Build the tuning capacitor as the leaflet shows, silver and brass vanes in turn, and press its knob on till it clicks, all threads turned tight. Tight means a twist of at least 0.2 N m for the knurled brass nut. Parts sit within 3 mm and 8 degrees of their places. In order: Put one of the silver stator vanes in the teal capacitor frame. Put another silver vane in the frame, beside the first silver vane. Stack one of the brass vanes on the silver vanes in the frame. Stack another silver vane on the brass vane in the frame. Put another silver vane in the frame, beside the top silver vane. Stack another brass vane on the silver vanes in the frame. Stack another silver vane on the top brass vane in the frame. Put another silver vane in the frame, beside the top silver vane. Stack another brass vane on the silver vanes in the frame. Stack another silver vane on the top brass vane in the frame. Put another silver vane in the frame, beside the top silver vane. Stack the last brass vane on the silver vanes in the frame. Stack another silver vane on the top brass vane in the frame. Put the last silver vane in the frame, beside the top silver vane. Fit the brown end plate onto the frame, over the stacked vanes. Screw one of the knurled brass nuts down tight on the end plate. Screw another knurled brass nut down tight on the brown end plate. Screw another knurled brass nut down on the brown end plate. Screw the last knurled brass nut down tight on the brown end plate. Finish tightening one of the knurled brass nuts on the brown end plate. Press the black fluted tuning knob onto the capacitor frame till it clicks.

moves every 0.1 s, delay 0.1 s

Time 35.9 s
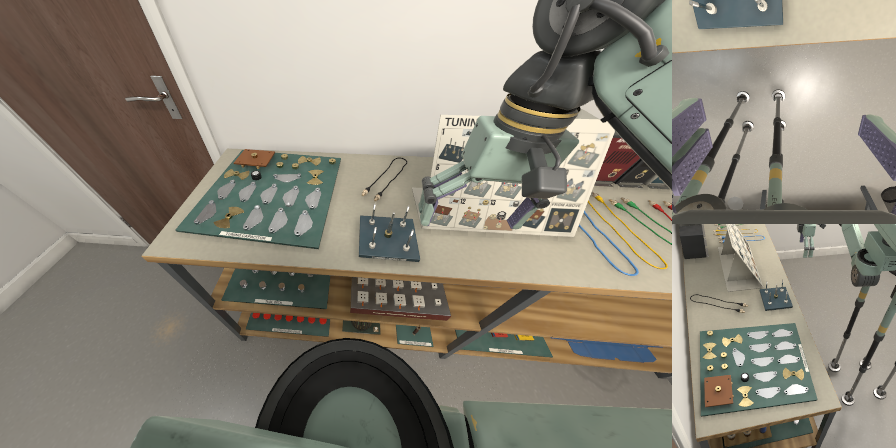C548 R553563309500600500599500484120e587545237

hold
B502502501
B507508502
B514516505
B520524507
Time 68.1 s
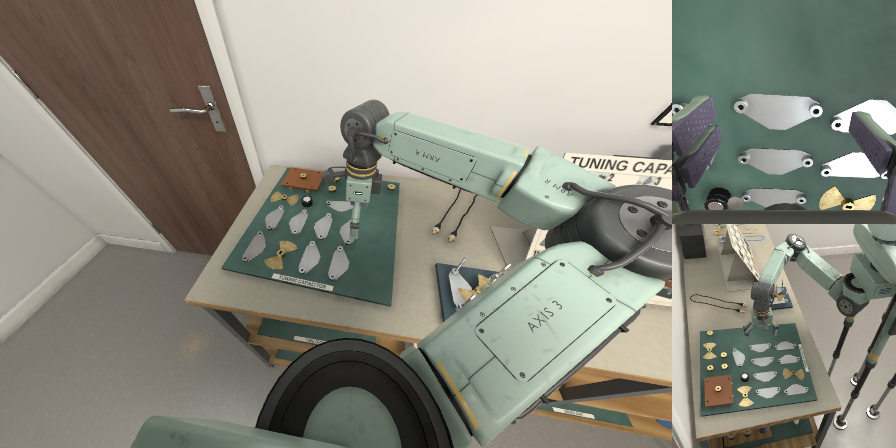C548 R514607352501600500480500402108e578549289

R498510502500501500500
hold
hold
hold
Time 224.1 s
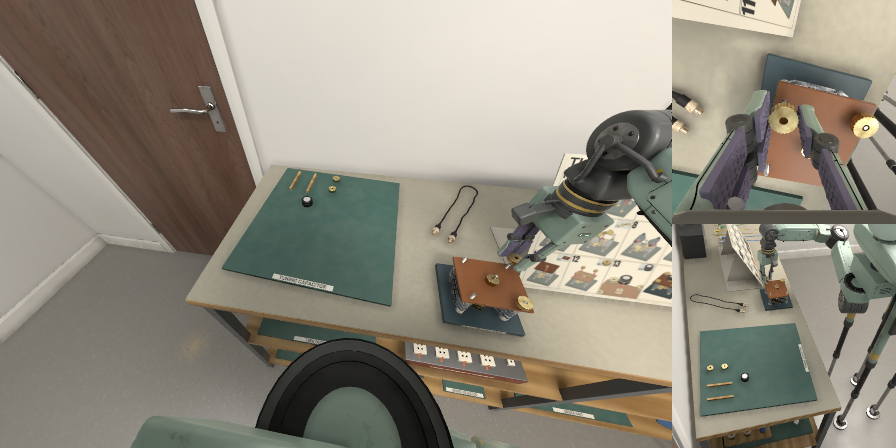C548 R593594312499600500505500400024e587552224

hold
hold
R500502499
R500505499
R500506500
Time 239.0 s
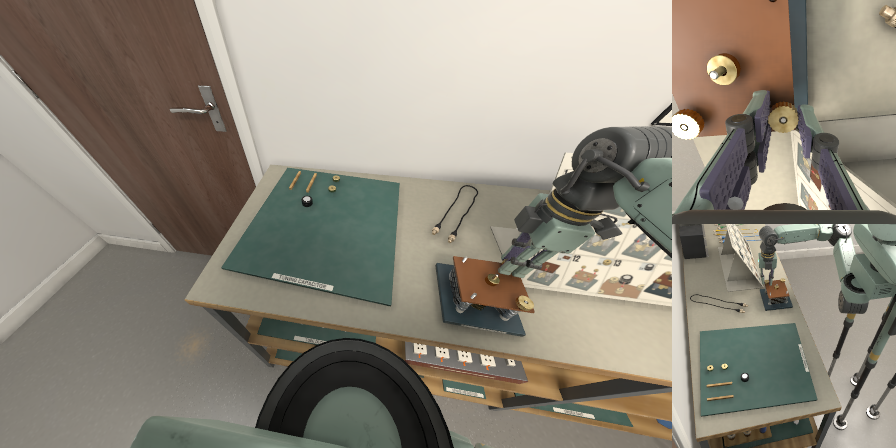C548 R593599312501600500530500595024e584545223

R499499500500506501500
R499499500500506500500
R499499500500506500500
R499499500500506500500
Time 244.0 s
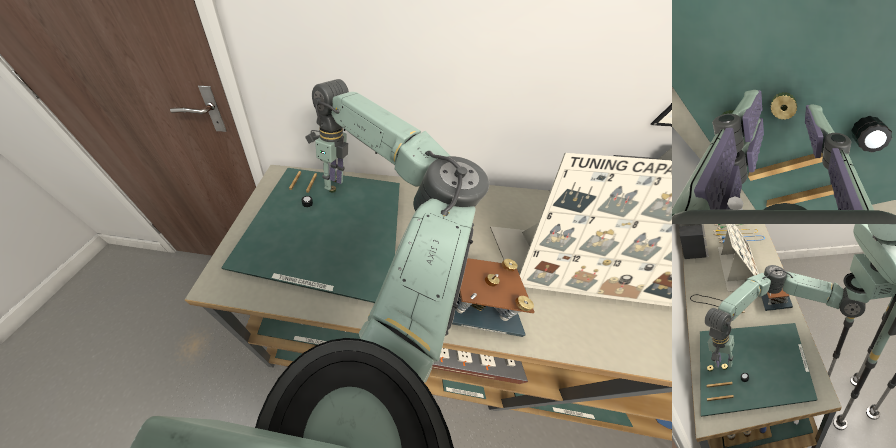C548 R500611397500600500444500417038e550563323

R500514499
R500510499
R500505500
hold
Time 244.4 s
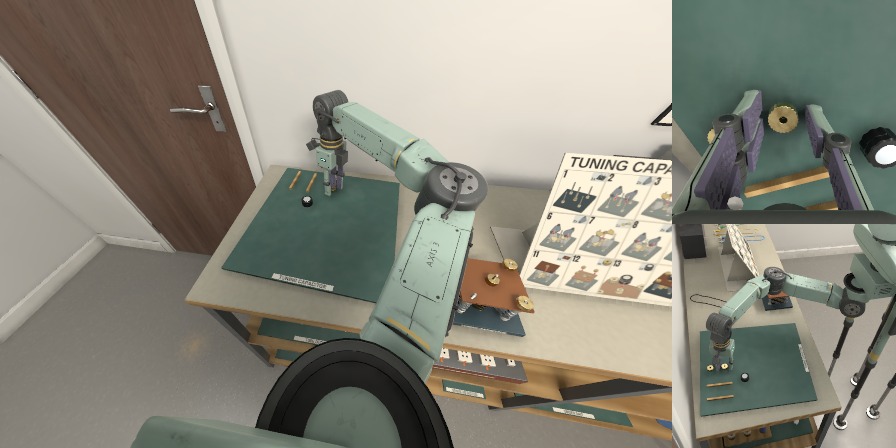C548 R500616397500600500444500417038e551565323

hold
hold
R500500500500500500480
hold
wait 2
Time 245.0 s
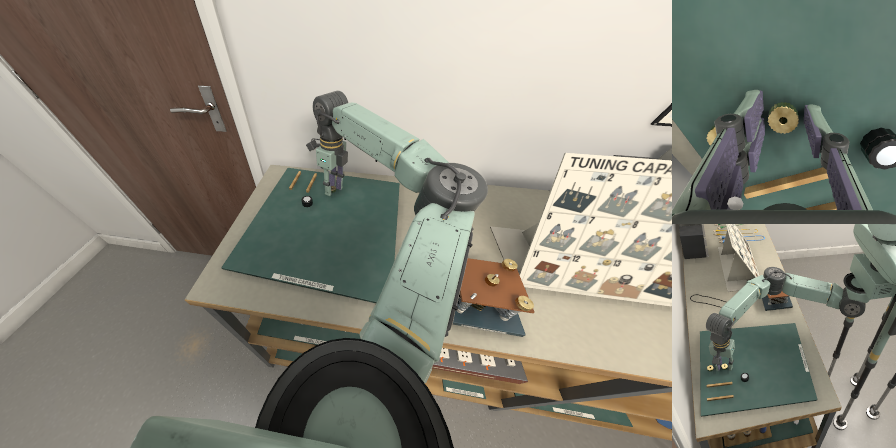C548 R500616397500600500444500417029e550565323

hold
hold
R500500500500500500491
hold
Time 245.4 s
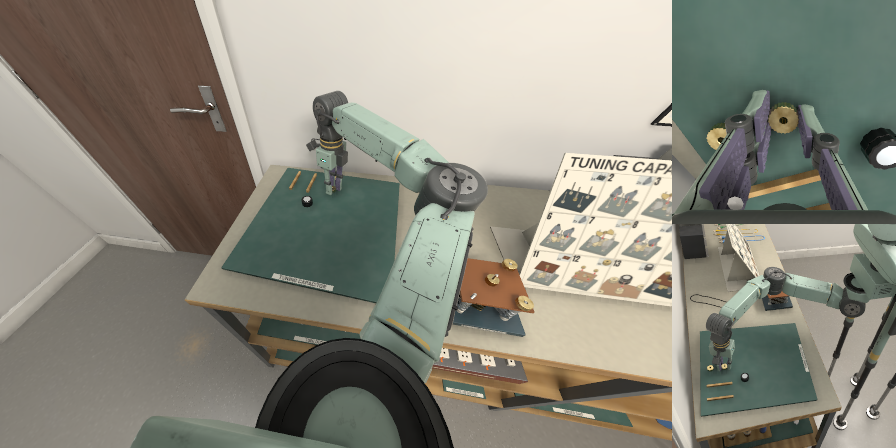C548 R500616397500600500444500417024e551565323

hold
hold
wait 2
R500488500e499498500
R501475499
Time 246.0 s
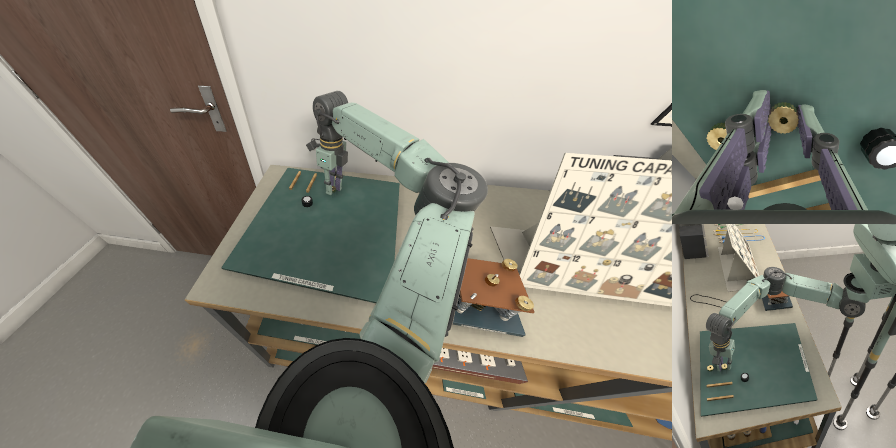C548 R500615397500600500444500417024e550565323

R506466494500495500500
R513463486500489500500
R526470473500484500500e527478476
R536480461499480500500e539480464
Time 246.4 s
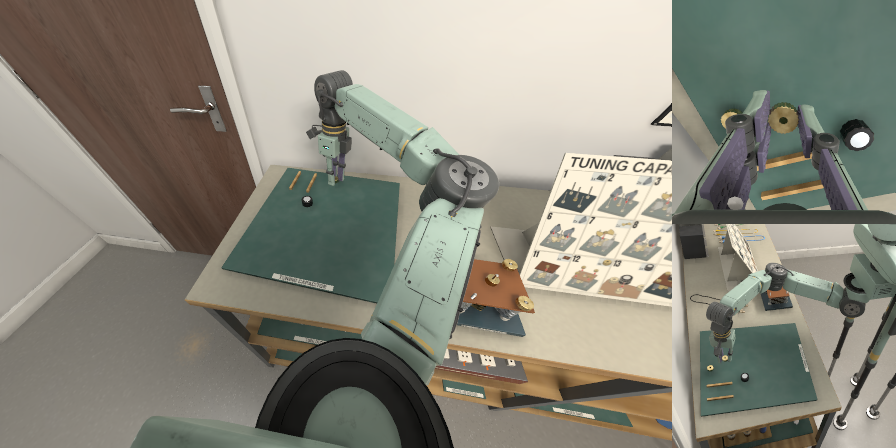C548 R504601393500600501454501411024e556557318

R541486455499478500500
R542488453499478500500
R543488453499477500500e537490452
R543488453498477500500e533488448
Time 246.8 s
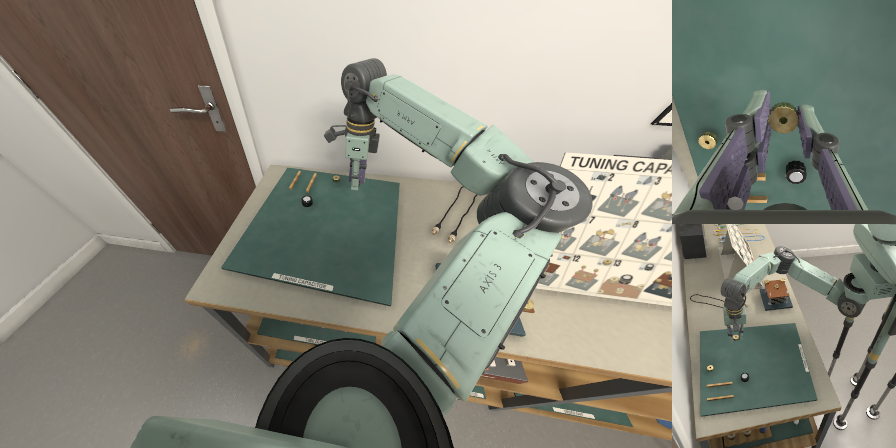C548 R521594373500600501485501401024e574552297

R542488453498478500500e529496450
R543489453498477500500e526496446
R543491453499477500500e521493443
R544492452499477500500e518497441
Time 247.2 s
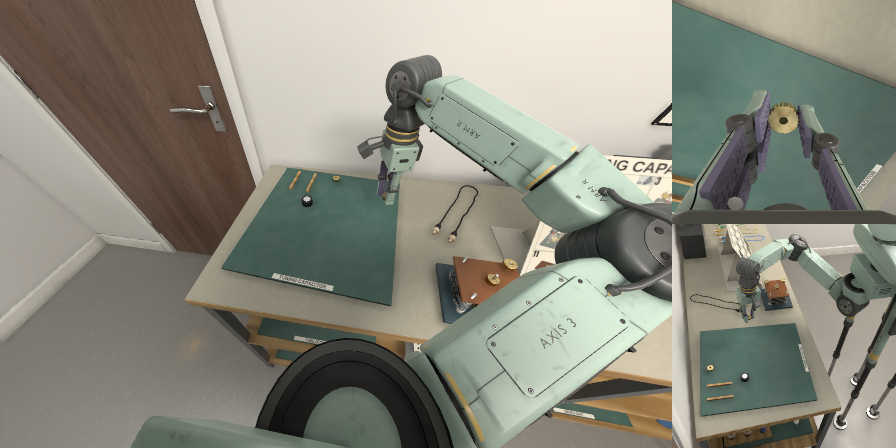C548 R540589352500600501519501402024e585550273

R542495454499478500500e512496442
R542497454499478500500e509500442
R538498457499480500500e504498445
R535500461499482500500e500498451
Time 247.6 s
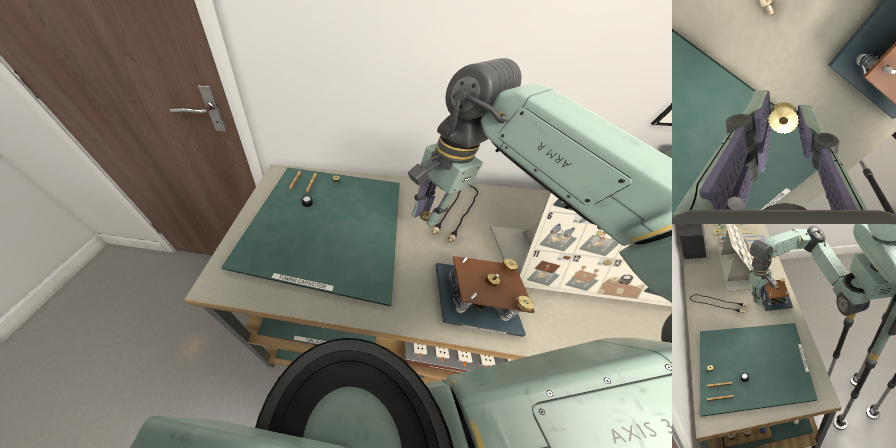C548 R557587333500600501549501413024e589549248

R530501467499485500500e496495457
R525503473499488500500e496498465
R519508480499492500500e498504475
R513512486
